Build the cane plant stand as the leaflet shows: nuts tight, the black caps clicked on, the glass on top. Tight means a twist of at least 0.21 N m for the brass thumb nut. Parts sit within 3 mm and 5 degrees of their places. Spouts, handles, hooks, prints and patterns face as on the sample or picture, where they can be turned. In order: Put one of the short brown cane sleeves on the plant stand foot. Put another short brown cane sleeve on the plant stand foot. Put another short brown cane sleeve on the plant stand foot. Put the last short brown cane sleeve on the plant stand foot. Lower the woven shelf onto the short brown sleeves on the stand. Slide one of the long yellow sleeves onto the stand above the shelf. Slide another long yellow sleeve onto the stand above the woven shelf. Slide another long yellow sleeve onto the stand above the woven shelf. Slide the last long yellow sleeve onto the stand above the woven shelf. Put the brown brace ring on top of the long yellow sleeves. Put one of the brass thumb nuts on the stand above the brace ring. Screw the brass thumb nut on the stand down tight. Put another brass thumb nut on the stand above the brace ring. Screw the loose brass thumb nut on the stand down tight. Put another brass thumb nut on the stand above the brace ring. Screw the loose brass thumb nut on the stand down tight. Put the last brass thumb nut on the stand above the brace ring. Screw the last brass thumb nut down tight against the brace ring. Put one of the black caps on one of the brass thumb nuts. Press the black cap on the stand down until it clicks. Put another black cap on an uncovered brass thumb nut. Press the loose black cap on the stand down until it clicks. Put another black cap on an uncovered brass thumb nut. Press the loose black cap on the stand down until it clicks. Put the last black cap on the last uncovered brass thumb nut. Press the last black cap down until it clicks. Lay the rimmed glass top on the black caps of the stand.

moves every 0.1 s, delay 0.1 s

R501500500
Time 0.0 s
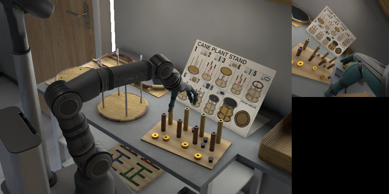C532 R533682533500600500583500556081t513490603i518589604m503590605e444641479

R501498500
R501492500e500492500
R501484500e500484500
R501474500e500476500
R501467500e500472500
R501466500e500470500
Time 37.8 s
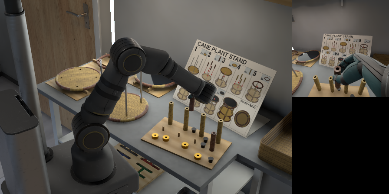C532 R545687568453571552574500567016t513525605i518553605m504554605e486617499

R459446556500487500500
R455453560500486500500
R453459563500486500500
R451465566501487500500
R450471567501487501500
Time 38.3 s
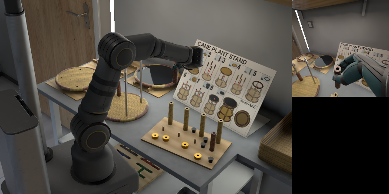C532 R530670588445571544563500578016t513525605i518553605m504554605e481615501

R449475569501487501500
R449479570500487501500
R449483570500487500500
R450487567501488500500
R454491561501489500500
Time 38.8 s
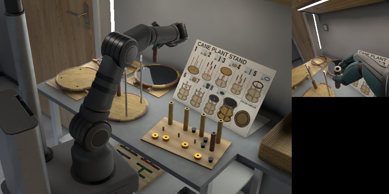C532 R509661616438571533547501588015t513525605i518553605m504554605e483619513

R463494549501491500500
R473496536501494500500t501503499
R484497521
R492498510
hold
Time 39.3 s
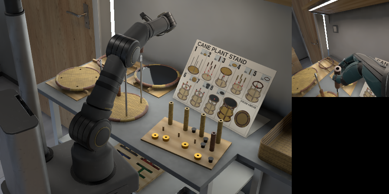C532 R498660630435571528540500592015t513525604i518553605m504554605e484625523

hold
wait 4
R502499498
hold
R502498498
hold
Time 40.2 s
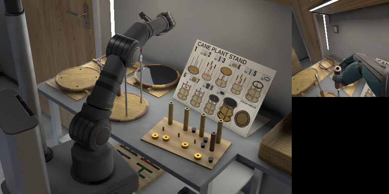C532 R498660630435571528540500592015t513525604i518553605m504554605e484625523

hold
hold
hold
R500506500499499498500
R500511500499499497500
R500515500
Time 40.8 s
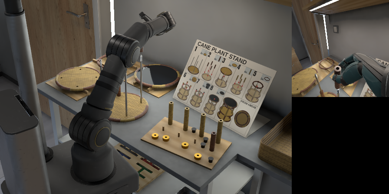C532 R498661630436572527539500592015t513525604i518553605m504554605e484625523

R501515500499500498500
R501516499
R501518499
R501528499
R500540499
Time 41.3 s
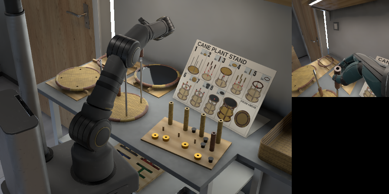C532 R498666631437573527539500592015t513525604i518553605m504554605e484625523

R500553499
R500561499
R501566499
R500568499
R501569499
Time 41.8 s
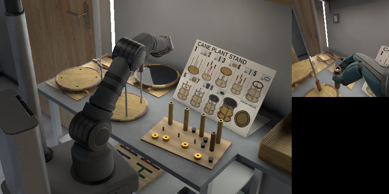C532 R498689631437573527539500592016t513525604i518553605m504554605e490630525

R501569499e520526512
R501569499e520530513
R500567499
R500560499
R501549498
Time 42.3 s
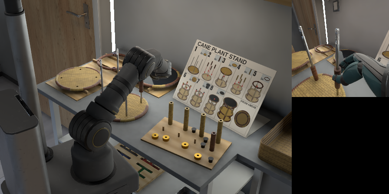C532 R498713631437573527539500592016t514525604i518553605m504554605e496639529

R500537499
R501526499
R500515499
hold
hold
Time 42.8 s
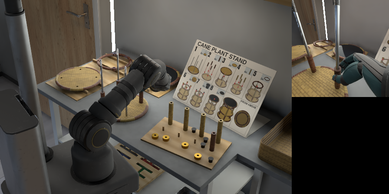C532 R498725631437573527539500592016t514525604i518553605m504554605e501648531

hold
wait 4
R500500500
hold
hold
hold
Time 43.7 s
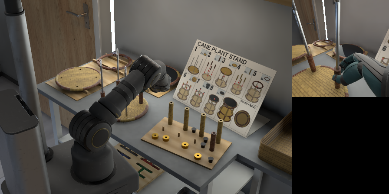C532 R498726631437573527539500592016t514525604i518553605m504554605e501648532

R500498499t500502500i500499500
R501496499t500501500
R501486499t500499500i500501500m500501500
R501473499t500499500m500502500
R500454499t500498500i500502500m500503500
R500438500t500497500i500503500m500503500
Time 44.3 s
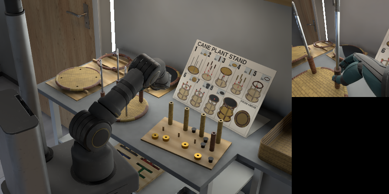C532 R498722631437573527539500592018t513524605i518554605m504555605e500646531

R500426500t500494500i500506500m500506500
R500421499i500506500
R500419499t500496500
R501419498
R507424492500501499500
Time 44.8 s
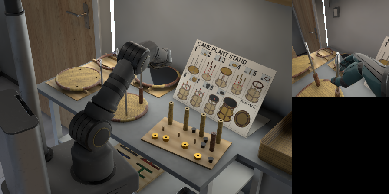C532 R498692631437573527539500592031t513518605i518561605m504561605e490631526

R514433482500502499500
R529454465499504498500
R543477448498506497500
R553498437498507496500
R557512432498507496500
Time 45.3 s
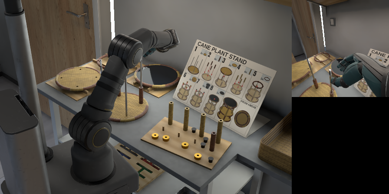C532 R508675618441576529544500590031t513517605i518561605m504561605e486622516

R558521430497507496500
R558526430497507496500
R558529431497507496500
R557531431497507496500
R557532432497508496500e513503486
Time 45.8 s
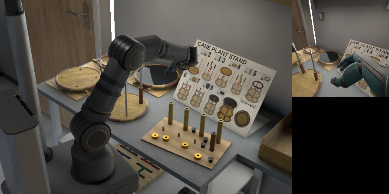C532 R530685593448579532552500585031t513517605i518561605m504561605e488619506

R557534432497508496500
R556535433497508496500
R556536433497507496500
R555538434496507496500
R554540435496507496500
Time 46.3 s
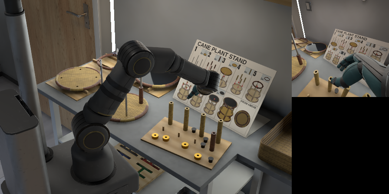C532 R549696570455583534560500580031t513517605i518561605m504561605e494622502

R551542439496507496500
R545543445497507496500
R536537456498506497500
R526530469498505498500
R515518481
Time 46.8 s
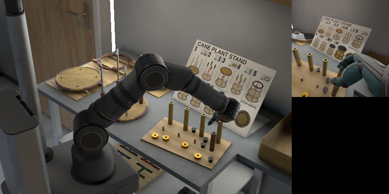C532 R567712549462586534567500575031t513517605i518561605m504561605e505629497

R508510491
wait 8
R500500501
hold
hold
R496506503
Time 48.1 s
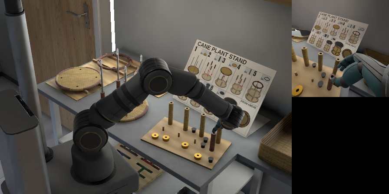C532 R570715546463586534568500573031t513517605i518561605m504561605e508632496

R493513506500500499500
R492518507
R494520506
R496520504
R498520502
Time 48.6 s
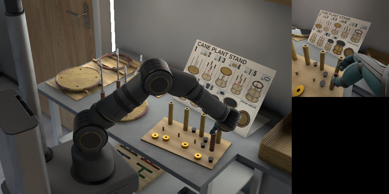C532 R568720548464587534568500573031t513517605i518561605m504561605e509634496

R499519500
R500517500
hold
R500506500
hold
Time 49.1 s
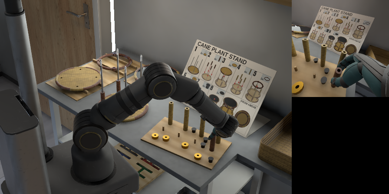C532 R567727548464587534568500573031t513517605i518561605m504561605e511636496

hold
hold
Rt500504500i500497500m500498500
Rt500507500i500495500m500496500
Rm500496500
Rt499505500i500495500m500496500
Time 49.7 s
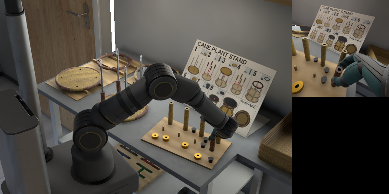C532 R567727548464587534568500573026t513520605i518559605m504560605e511637496

Rt499504500i500495500m500496500
Rt500505500i500495500m500496500
Rt500505500i500495500m500496500
Rt500500499m500495500
Rt500504499i500498499m499500500
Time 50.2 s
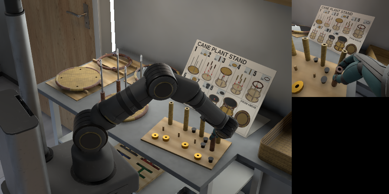C532 R567727548464587534568500573014t513526605i518553606m504554605e511637496

hold
R501498500
R501491500
R500481500
R499472501
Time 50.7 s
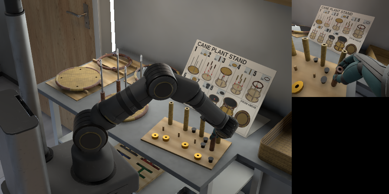C532 R568726548464587534568500573014t513527605i518553605m503555605e511636496

R496466503500498500500t500503499m501498499
R487461509500494500500
R475457517500490500500
R462453526500485500500
R451450533500481500500
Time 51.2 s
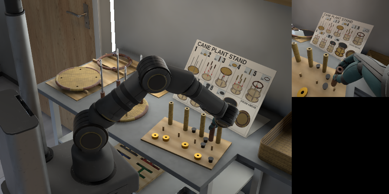C532 R565715550462587532565500576014t512527605i518552605m504554605e506630497

R444450537500479500500
R440450540500478501500
R438452541500477501500
R437452542500477501500
R437454542500477500500
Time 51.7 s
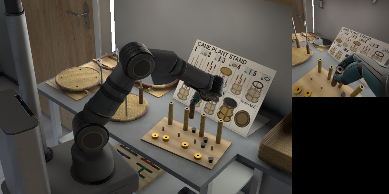C532 R544696563456587522544500590014t512527605i518552605m504554605e493621500

R436454542500478500500
R436455542500478500500
R436456543500478501500
R435457543500477501500
R435458544500477501500
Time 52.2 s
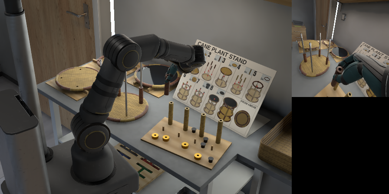C532 R520679579452587508516500599014t512527605i518552605m504554605e484616502

R434459544501477501500
R434461544501478501500
R436467542501479501500
R440474539500481500500
R450482532500484500500
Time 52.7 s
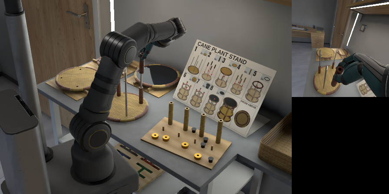C532 R493663597451587492484500599014t512527605i518552605m504554605e481618510

R463489524500488500500
R478494514
R489497507
hold
hold
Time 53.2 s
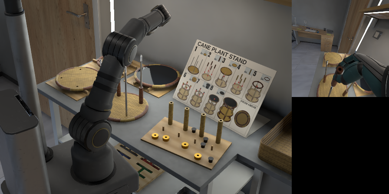C532 R481660605453587485471500596014t512527605i518552605m504554605e482620516

hold
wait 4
R502499498
hold
hold
Rt501503500i499498500
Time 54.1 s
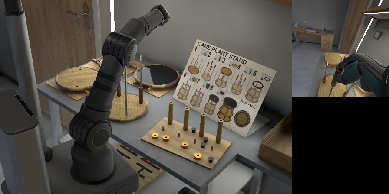C532 R482659604453587486471500596014t512527605i518552605m504554605e482620515

hold
hold
hold
R500505498501500499500
R499511496
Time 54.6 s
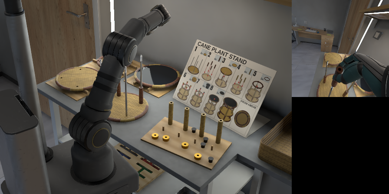C532 R482659604453587486471500596014t513527605i517553606m504554605e482620515

R499514496501500498500
R500515497
R501516498
R501520499
R501530499
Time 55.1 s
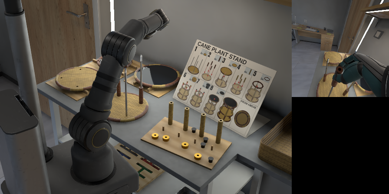C532 R481664604454588486471500596014t513527605i517553606m504554605e481619514

R501543499
R501554500
R501562500e509509511
R501565499
R500567499
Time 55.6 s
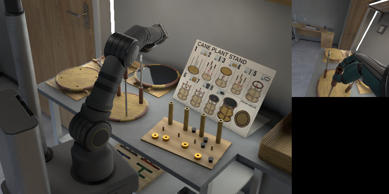C532 R481682604454588486471500596014t513527605i517553606m504554605e484622517

R500568499
R500568499
R501568499
R501566499
R501558499t499503498
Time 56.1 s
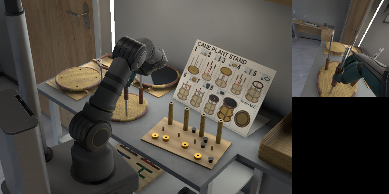C532 R481705604454588486471500596014t513527605i517553606m504554605e490627522

R500548499
R500536499
R500525499
R501515499
hold
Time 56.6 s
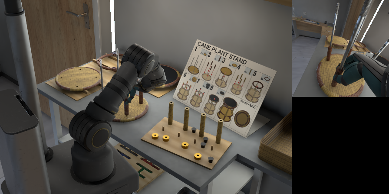C532 R481724604454588486471500596014t512526604i517552606m504554605e496636527

hold
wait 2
Rt501502500i500499500m500499500
R500496499t500499500i500499500m500499500
R500486499i500501500m500501500
R500473499t500498500i500502500m500502500
